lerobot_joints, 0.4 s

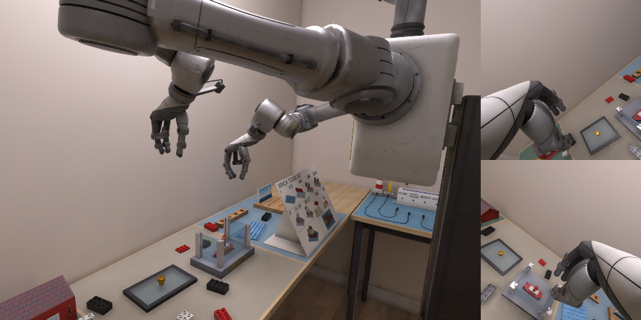R joints 64 37 -78 134 34 -99 103, 508 -14 1131, -5 3 -100, 100 3 -5, 20, tips 16 33 134, 26 69 135, 6 69 135, -11 44 71. L joints 74 81 -63 123 -111 68 -121, 543 242 1249, 0 0 -100, -100 10 0, 47, tips 13 -19 134, 26 -82 136, 7 -83 136, -11 -43 71. Torso joints 924. Base. Camera -21 777 1387, 54 -82 -21, -83 -55 2
{"right_j1.pos": 64.2, "right_j2.pos": 37.2, "right_j3.pos": -77.9, "right_j4.pos": 133.9, "right_j5.pos": 34.5, "right_j6.pos": -99.2, "right_j7.pos": 103.1, "right_grip.pos": 19, "right_thumb_x.pos": 15.7, "right_thumb_y.pos": 32.9, "right_thumb_z.pos": 134.0, "right_index_x.pos": 25.8, "right_index_y.pos": 68.8, "right_index_z.pos": 135.3, "right_middle_x.pos": 6.4, "right_middle_y.pos": 68.7, "right_middle_z.pos": 134.8, "right_ring_x.pos": -10.8, "right_ring_y.pos": 43.6, "right_ring_z.pos": 71.1, "left_j1.pos": 74.2, "left_j2.pos": 80.9, "left_j3.pos": -63.5, "left_j4.pos": 122.9, "left_j5.pos": -111.2, "left_j6.pos": 68.2, "left_j7.pos": -120.7, "left_grip.pos": 46, "left_thumb_x.pos": 13.4, "left_thumb_y.pos": -19.4, "left_thumb_z.pos": 134.4, "left_index_x.pos": 25.7, "left_index_y.pos": -82.4, "left_index_z.pos": 135.7, "left_middle_x.pos": 6.9, "left_middle_y.pos": -83.2, "left_middle_z.pos": 135.5, "left_ring_x.pos": -10.9, "left_ring_y.pos": -43.2, "left_ring_z.pos": 70.9, "t1.pos": 923.8, "forward.pos": 0.0, "left.pos": 0.0, "turn_left.pos": 0.0}

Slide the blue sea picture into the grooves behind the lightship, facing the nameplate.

{"right_j1.pos": 64.4, "right_j2.pos": 37.2, "right_j3.pos": -77.7, "right_j4.pos": 133.9, "right_j5.pos": 34.9, "right_j6.pos": -99.3, "right_j7.pos": 103.1, "right_grip.pos": 20, "right_thumb_x.pos": 15.6, "right_thumb_y.pos": 33.3, "right_thumb_z.pos": 134.2, "right_index_x.pos": 25.8, "right_index_y.pos": 68.7, "right_index_z.pos": 135.3, "right_middle_x.pos": 7.1, "right_middle_y.pos": 69.3, "right_middle_z.pos": 134.6, "right_ring_x.pos": -10.8, "right_ring_y.pos": 43.6, "right_ring_z.pos": 71.1, "left_j1.pos": 74.3, "left_j2.pos": 80.9, "left_j3.pos": -63.2, "left_j4.pos": 122.6, "left_j5.pos": -110.8, "left_j6.pos": 68.4, "left_j7.pos": -121.0, "left_grip.pos": 46, "left_thumb_x.pos": 13.3, "left_thumb_y.pos": -19.5, "left_thumb_z.pos": 134.4, "left_index_x.pos": 25.7, "left_index_y.pos": -82.4, "left_index_z.pos": 135.7, "left_middle_x.pos": 6.9, "left_middle_y.pos": -83.8, "left_middle_z.pos": 135.6, "left_ring_x.pos": -10.8, "left_ring_y.pos": -43.2, "left_ring_z.pos": 71.0, "t1.pos": 904.6, "forward.pos": 0.0, "left.pos": 0.2, "turn_left.pos": 0.0}
